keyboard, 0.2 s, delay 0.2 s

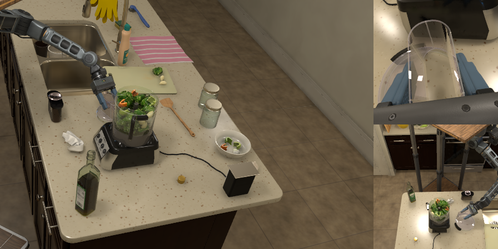R -78 1265 1673, 55 55 -62, -76 3 -65, 60. Camera 1355, 13 61 78, 98 -21 0

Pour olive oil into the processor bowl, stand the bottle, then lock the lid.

> r20 q2 x10
